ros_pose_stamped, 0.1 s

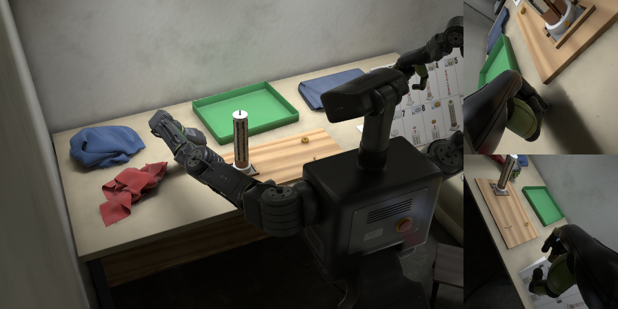R 318 -317 330, 0 0 -100, 83 56 0, 18, tips 17 23 107, 17 70 108, 7 43 74, -10 40 66, -22 39 59. L 653 246 14, 20 -1 -98, 2 100 0, 0, tips 21 -44 80, 17 -48 125, 6 -43 74, -10 -40 66, -22 -39 60. Base. Camera -787 631 1180, 74 -27 -62, -37 -93 -4
right_pose: {position: {x: 0.3184, y: -0.3166, z: 0.3300}, orientation: {x: 0.469, y: 0.883, z: -0.002, w: 0.000}}
right_gripper: {position: 0.0184}
right_thumb: {thumb_x: 0.0167, thumb_y: 0.0233, thumb_z: 0.1066}
right_index: {index_x: 0.0171, index_y: 0.0700, index_z: 0.1082}
right_middle: {middle_x: 0.0065, middle_y: 0.0434, middle_z: 0.0738}
right_ring: {ring_x: -0.0097, ring_y: 0.0401, ring_z: 0.0662}
right_little: {little_x: -0.0216, little_y: 0.0386, little_z: 0.0595}
left_pose: {position: {x: 0.6529, y: 0.2465, z: 0.0145}, orientation: {x: 0.009, y: 0.995, z: -0.003, w: 0.101}}
left_gripper: {position: 0.0000}
left_thumb: {thumb_x: 0.0213, thumb_y: -0.0439, thumb_z: 0.0803}
left_index: {index_x: 0.0171, index_y: -0.0484, index_z: 0.1247}
left_middle: {middle_x: 0.0060, middle_y: -0.0435, middle_z: 0.0742}
left_ring: {ring_x: -0.0104, ring_y: -0.0399, ring_z: 0.0664}
left_little: {little_x: -0.0223, little_y: -0.0388, little_z: 0.0598}
base: {forward: 0.0000, left: 0.0000, turn_left: 0.000}

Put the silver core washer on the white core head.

right_pose: {position: {x: 0.3188, y: -0.3164, z: 0.3299}, orientation: {x: 0.469, y: 0.883, z: -0.002, w: 0.000}}
right_thumb: {thumb_x: 0.0166, thumb_y: 0.0228, thumb_z: 0.1067}
right_index: {index_x: 0.0171, index_y: 0.0704, index_z: 0.1082}
right_middle: {middle_x: 0.0065, middle_y: 0.0435, middle_z: 0.0739}
right_ring: {ring_x: -0.0097, ring_y: 0.0401, ring_z: 0.0659}
right_little: {little_x: -0.0213, little_y: 0.0387, little_z: 0.0588}
left_pose: {position: {x: 0.6539, y: 0.2468, z: 0.0203}, orientation: {x: 0.008, y: 0.995, z: -0.001, w: 0.101}}
left_thumb: {thumb_x: 0.0205, thumb_y: -0.0438, thumb_z: 0.0803}
left_index: {index_x: 0.0173, index_y: -0.0492, index_z: 0.1253}
left_middle: {middle_x: 0.0060, middle_y: -0.0435, middle_z: 0.0741}
left_ring: {ring_x: -0.0104, ring_y: -0.0399, ring_z: 0.0663}
left_little: {little_x: -0.0227, little_y: -0.0387, little_z: 0.0595}
base: {forward: 0.0000, left: 0.0001, turn_left: 0.000}
